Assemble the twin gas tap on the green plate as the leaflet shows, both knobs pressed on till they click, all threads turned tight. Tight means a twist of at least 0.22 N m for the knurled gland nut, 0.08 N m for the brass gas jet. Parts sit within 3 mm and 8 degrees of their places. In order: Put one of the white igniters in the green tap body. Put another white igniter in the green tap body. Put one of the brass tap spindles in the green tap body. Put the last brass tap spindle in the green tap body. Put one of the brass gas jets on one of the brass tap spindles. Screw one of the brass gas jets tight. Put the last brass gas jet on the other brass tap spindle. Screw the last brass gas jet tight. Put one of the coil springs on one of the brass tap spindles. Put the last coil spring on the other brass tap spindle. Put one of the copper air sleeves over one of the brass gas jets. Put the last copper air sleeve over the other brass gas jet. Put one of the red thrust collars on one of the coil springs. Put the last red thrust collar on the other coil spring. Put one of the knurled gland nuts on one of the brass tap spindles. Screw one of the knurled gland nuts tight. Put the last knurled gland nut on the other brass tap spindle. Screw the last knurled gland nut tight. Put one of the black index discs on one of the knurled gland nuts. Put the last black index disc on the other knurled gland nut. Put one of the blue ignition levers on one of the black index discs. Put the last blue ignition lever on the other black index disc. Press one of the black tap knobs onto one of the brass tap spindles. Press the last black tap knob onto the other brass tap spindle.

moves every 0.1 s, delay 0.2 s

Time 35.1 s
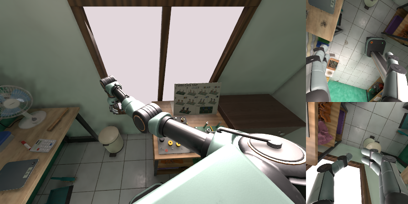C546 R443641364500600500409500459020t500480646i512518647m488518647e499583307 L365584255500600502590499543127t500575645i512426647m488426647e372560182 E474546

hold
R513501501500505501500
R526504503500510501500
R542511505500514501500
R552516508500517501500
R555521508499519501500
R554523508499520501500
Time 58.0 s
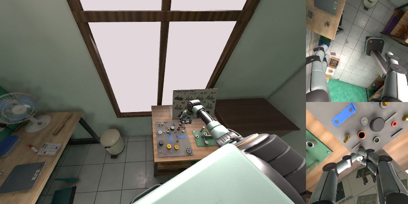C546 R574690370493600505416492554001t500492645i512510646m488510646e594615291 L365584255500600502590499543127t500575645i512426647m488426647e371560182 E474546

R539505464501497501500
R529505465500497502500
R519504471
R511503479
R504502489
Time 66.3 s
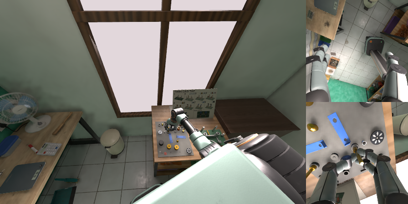C546 R537697360485599505405485529000t500492644i512508647m488502644e574627284 L365584255500600502590499543127t500575645i512426647m488426647e371560183 E474546

R501490499
hold
hold
hold
R511495494
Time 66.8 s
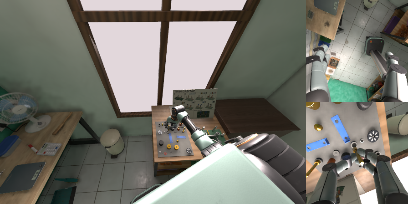C546 R537692360486599505405485529000t500492644i512508647m488502644e575626284 L365584255500600502590499543127t500575645i512426647m488426647e371560183 E474546

R525491488500498501500
R542490485500496501500
R554490486499495501500t500506498i500490496
R561490488499495502500
R561492492500495502500
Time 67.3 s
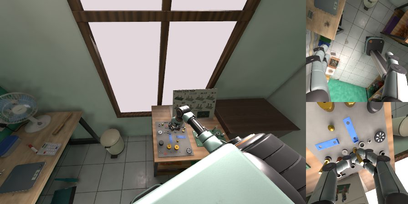C546 R548689356485599504405484526000t500492644i512508647m488502644e588623281 L365584255500600502590499543127t500575645i512426647m488426647e372560182 E474546

R563493494500494501500
R562494495499494501500
R561494496499494502500
R561495497499495502500
R564495498500495501500
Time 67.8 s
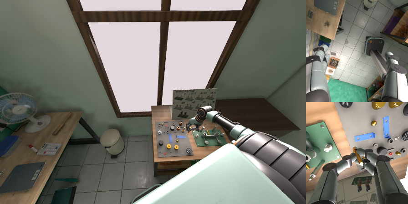C546 R584685352482598501403482515000t500491645i512508647m488502644e619595282 L364584255500600502590499543127t500575645i512426647m488426647e371561183 E474546

R562497498500494501500
R564498499500494501500
R562499499499495500500
R559500499500496500500
R550501498500496500500
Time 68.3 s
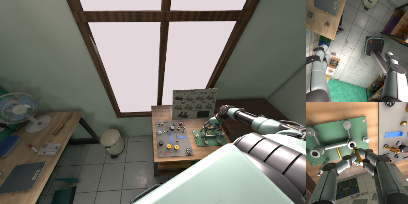C546 R619684352480598498402480505000t500491645i512508647m488502644e623585286 L364584255500600502590499543127t500575645i512426647m488426647e371561183 E474546

R538502498
R525502497499498500500
R512501497
hold
R500499499
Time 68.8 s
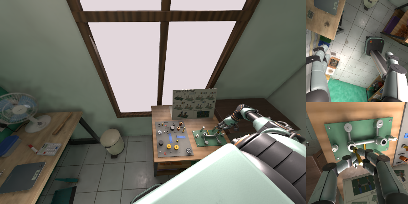C546 R640685351478598497402478500000t500491645i512508647m488502644e616591292 L364584255500600502590499543127t500575645i512426647m488426647e371561183 E474546

hold
hold
R500498499 L500502498e500503500
Re507499495 L500507498e500508500
Re510499494 L500511498e500513501
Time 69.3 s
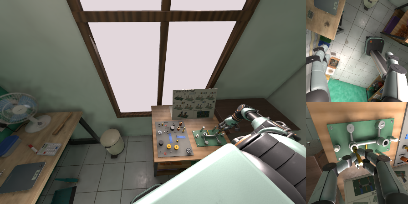C546 R640685351479598496402479500000t500491645i512508647m488502644e616591292 L364584255500600502590499543127t500575645i512426647m488426647e371561183 E474546

Re511499494 L500514498e500516501
Re511498496 L500515498e500516501
R500499499e509497497 L500514498e500516500
Re507497499 L500511498e500512500
L500507499e500508500
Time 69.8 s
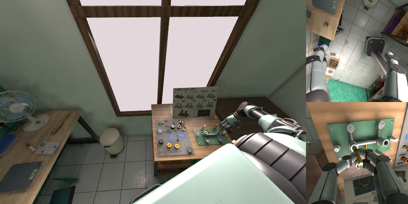C546 R640678351479598496402479500000t500491645i512508647m488502644e621584289 L364584255500600501590499543127t500575645i512426647m488426647e371561183 E474546

Le500504500
R500499499
hold
L500500498
hold
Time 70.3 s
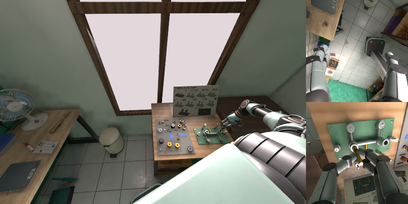C546 R640675351479598496402479500000t500491645i512508647m488502644e623580289 L364584255500600502590499543127t500575645i512426647m488426647e371561183 E474546

R500500499501500499500
R499504499503500498500
R498506499504500498500
R498505499
R499503499
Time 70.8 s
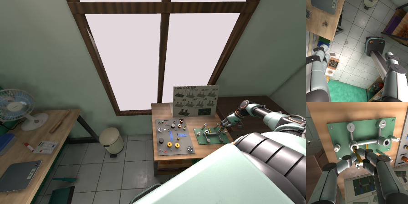C546 R640676351480598498402480500000t500491645i512508647m488502644e624580288 L364584255500600501590499543127t500575645i512426647m488426647e371560182 E474546

R500503499
R500503499
hold
hold
hold
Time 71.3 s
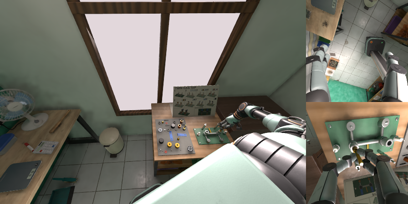C546 R639679351481598500402481499000t500491645i512508647m488502644e623582287 L364584255500600501590499543127t500575645i512426647m488426647e371560182 E474546

hold
hold
R500498499
hold
hold
R500505498
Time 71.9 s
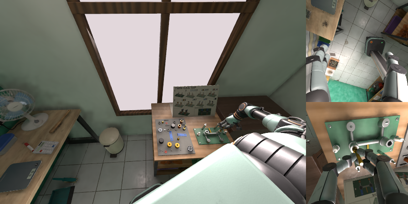C546 R639679351481598500402481499000t500491645i512508647m488502644e624581287 L364584255500600502590499543127t500575645i512426647m488426647e371560182 E474546

R500512498
R500512499
R500509499500500499500
hold
hold
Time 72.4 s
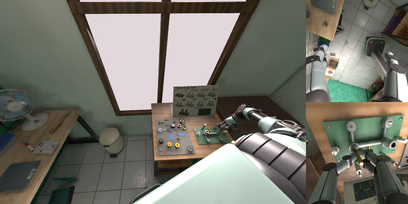C546 R640683351481598500402481499000t500491645i512508647m488502644e621586288 L364584255500600502590499543127t500575645i512426647m488426647e371560183 E474546

Ri500489495
hold
Rt500505498i500492496
Rt500502499i500497499m500499500
R499499499t500499500i500501500m500501500
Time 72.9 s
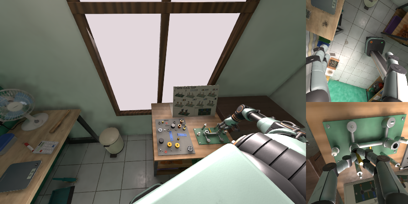C546 R640684351482598500402482499000t500491645i512508647m488502644e621587288 L364584255500600502590499543127t500575645i512426647m488426647e371560183 E474546

Rt500498500i500502500m500502500
Rt500497500i500503500m500504500
R500500499t500496500i500504500m500505500
Rt500492500i500507499m500510501
Rt500491501i500505500m500509502
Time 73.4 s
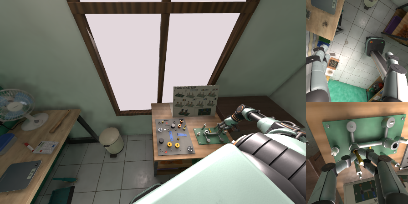C546 R639684351482598500402482499001t500489645i512511647m488504644e621587288 L364584255500600502590499543127t500575645i512426647m488426647e371560183 E474546

Rt500491501m500508502
Rt500495501i500501500
R501497499t500501501m500503501
R501486499
R501475499t500502500i500501500m500502500
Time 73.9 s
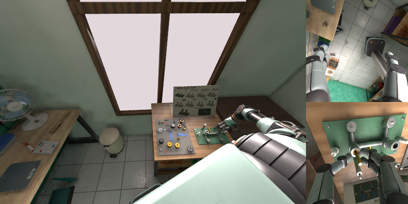C546 R639684351482598500402482499018t500480645i512516647m488514646e621588288 L364584255500600502590499543127t500575645i512426647m488426647e371560183 E474546

R500472499m500502500
R499476499
R499485499
hold
hold
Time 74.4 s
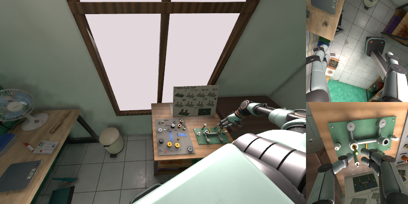C546 R639673351482598500402482499017t500482645i512517647m488517646e626573289 L364584255500600502590499543127t500575645i512426647m488426647e371560183 E474546

hold
hold
hold
L500498498
R500500499e498507497 L500495498e500497501
Re496512494 L500491499e500490500
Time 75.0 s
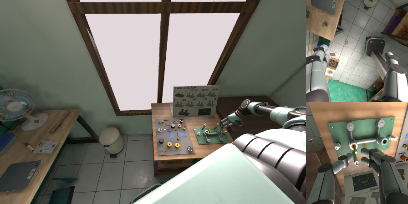C546 R639672351482598500402482499017t500482645i512517647m488517646e626570289 L364584255500600502590499543127t500575645i512426647m488426647e371560183 E474546

Re494512495 L500487499e500486500
Re493509497 L501485498e500486500
Re492507499 L500485498e500486500
Re492505500 L500486498e500487500
R499498499e493503501 L500489499e500490500
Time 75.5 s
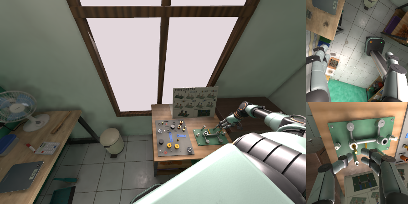C546 R639678351482598500402482499017t500482645i512517647m488517646e623581287 L365584255500600502590499543127t500575645i512426647m488426647e371560183 E474546

L500494499e500494500
Le500498500
hold
hold
hold
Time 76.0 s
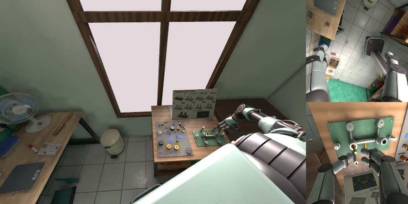C546 R639683351482598500402482499017t500482645i512517647m488517646e622586287 L365585255500600501590499543127t500575645i512426647m488426647e371561183 E474546

R496492500 L500499498
R488486502499500500500
R472487504499502500500
R456493506500503500500
R445499507500503500500
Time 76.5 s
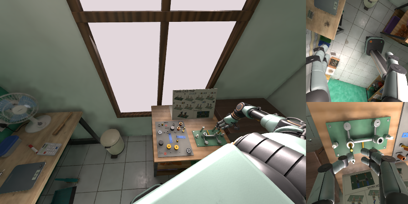C546 R633679352482598500402482501018t500482645i512517647m488517646e624580287 L364584255500600502590499543127t500575645i512426647m488426647e371560183 E474546

R442505508500503499500
R441509509500504499500
R441511510500504500500
R441512510501503500500
R442513509501503499500
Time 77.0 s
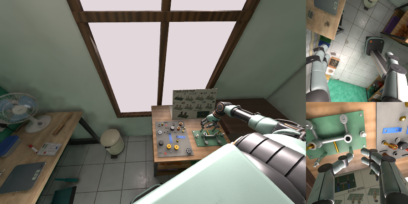C546 R605681357484599500402484506018t500482645i512517647m488517646e623585286 L365585255500600501590499543127t500575645i512426647m488426647e371560183 E474546

R445513508500503499500
R452512507500503500500
R464509505
R476505503
R489502501
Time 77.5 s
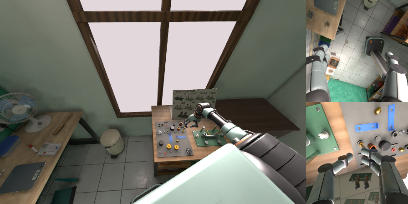C546 R576688362484599501402484512018t500482645i512517647m488517646e606608286 L365585255500600501590499543127t500575645i512426647m488426647e371560182 E474546

R497500499500500500500
hold
hold
hold
hold
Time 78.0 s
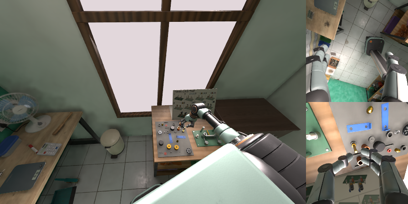C546 R572690362485599501402485512018t500482645i512517647m488517646e600613287 L365585255500600502590499543127t500575645i512426647m488426647e371560182 E474546

R501500500
hold
R501500499
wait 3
R501505499
R500511499
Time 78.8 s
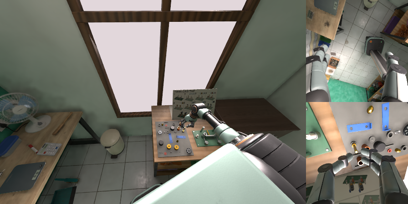C546 R572690362485599501402485512018t500482645i512517647m488517646e600613287 L365584255500600502590499543127t500575645i512426647m488426647e371560182 E474546

R500515500501501499500
R500516500
R500517499500500500500
R501516499
R500511499
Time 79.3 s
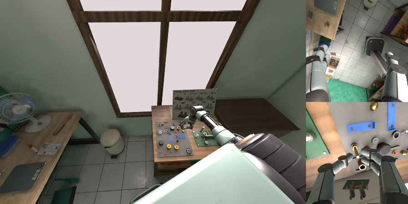C546 R572698362485599502402485513018t500482645i512517647m488517646e595616287 L365584255500600502590499543127t500575645i512426647m488426647e371560182 E474546

R500506500
R501503500
R501500499
hold
Rt500504500i500496500m500496500
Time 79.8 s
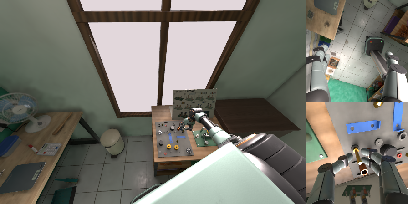C546 R572702362485599502402485512018t500482645i512517647m488517646e593617287 L365584255500600502590499543127t500575645i512426647m488426647e371560182 E474546

Rt500505500i500495500
Rt500505500i500495500m500496500
Rt500505500i500495500m500495500
Rt500505500i500495500
Rt500505500i500495500m500495500
Rt500505500i500495500m500495500
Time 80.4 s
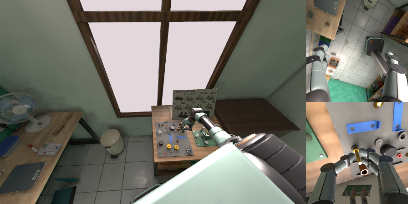C546 R572702362485599502402485513008t500487645i512512647m488513646e593617287 L365584255500600502590499543127t500575645i512426647m488426647e371560182 E474546

Rt500499500i500499500m500495500
Rm500495500
Rt500505498i500495498m500499499
Rt500510496i500492497m500497498
Ri500493497
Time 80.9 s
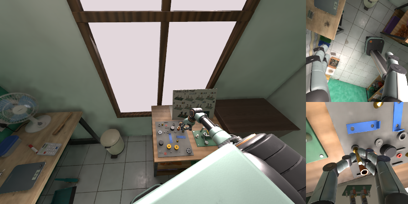C546 R572702362485599502402485513001t500489646i512509648m488506647e593617287 L365584255500600502590499543127t500575645i512426647m488426647e371560182 E474546

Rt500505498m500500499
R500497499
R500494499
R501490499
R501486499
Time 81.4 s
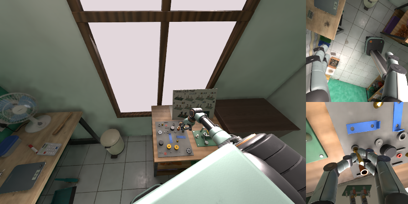C546 R572701362485599502402485513000t500492645i512509647m488505645e593617287 L365584255500600502590499543127t500575645i512426647m488426647e371560182 E474546

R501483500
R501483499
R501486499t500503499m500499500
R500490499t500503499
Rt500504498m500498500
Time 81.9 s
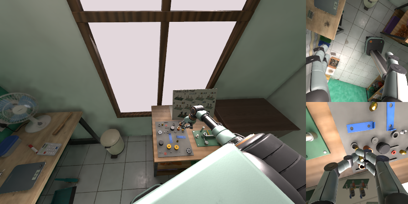C546 R572694362486599502402486513000t500495644i512504645m488505645e598614286 L365584255500600502590499543127t500575645i512426647m488426647e371560182 E474546

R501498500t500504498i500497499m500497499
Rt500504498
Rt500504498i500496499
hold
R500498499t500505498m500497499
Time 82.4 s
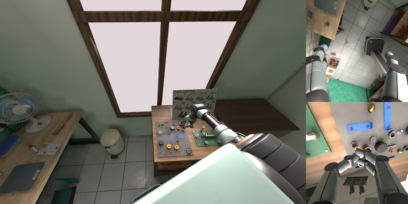C546 R572692362485599502402485513000t500496644i512504645m488505645e599614286 L365584255500600502590499543127t500575645i512426647m488426647e371560182 E474546

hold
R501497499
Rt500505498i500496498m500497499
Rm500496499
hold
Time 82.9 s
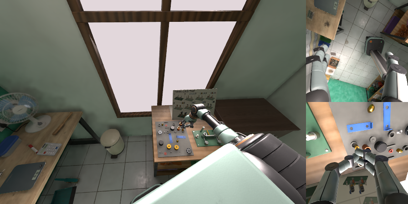C546 R572691362485599502402485513000t500497644i512503645m488504645e599613287 L365584255500600502590499543127t500575645i512426647m488426647e371560182 E474546

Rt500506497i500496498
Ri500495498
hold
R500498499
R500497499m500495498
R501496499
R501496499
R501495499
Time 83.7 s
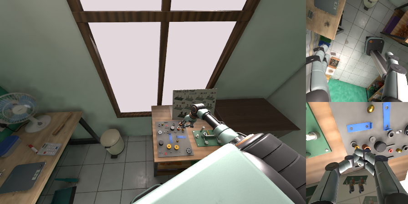C546 R572691362485599502402485513000t500497644i512503645m488504645e600613286 L365584255500600502590499543127t500575645i512426647m488426647e371560182 E474546

R500494499t500501500i500499500m500501500
R500492499t500500501i500500501
R501492499t500499500i500501500
R501495499t500496500i500504500m500503500
Rt500489501i500510501m500508501
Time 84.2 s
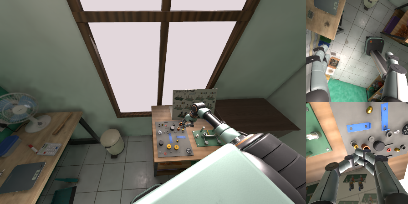C546 R572688362485599502402485512000t500496645i512503646m488505646e601612286 L365584255500600502590499543127t500575645i512426647m488426647e371560182 E474546

Rt500485501i500514501m500512501
Ri500512501
Ri500507500
Rm500503500
hold
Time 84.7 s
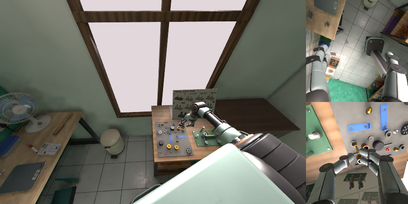C546 R572687362485599502402485513015t500483645i512515647m488515646e602612286 L365584255500600502590499543127t500575645i512426647m488426647e371560182 E474546

hold
hold
R498505502t500502500i500498500m500498500
R496511504t500505499i500496499m500496499
R497515503t500502500i500498500m500499500
R498517501t500499500i500501500
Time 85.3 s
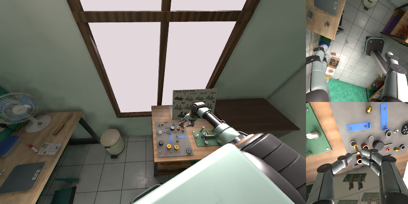C546 R571690363485599502402485513017t500482645i512516647m488516646e599613287 L365584255500600502590499543127t500575645i512426647m488426647e371560182 E474546

R499517500
R500516499501500500500
R501511499m500501500
R501507499
hold
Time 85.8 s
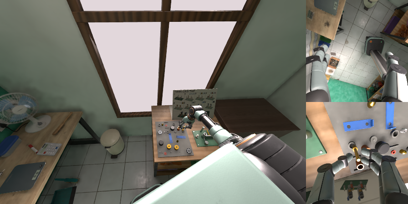C546 R570698364485599502402485512018t500482645i512517647m488516646e594616288 L365584255500600502590499543127t500575645i512426647m488426647e371560182 E474546

R501500499
Rt500503500i500496500m500496500
Rt500504500i500495500
Rt500504500i500495500m500495500
Rt500504500i500495500m500495500
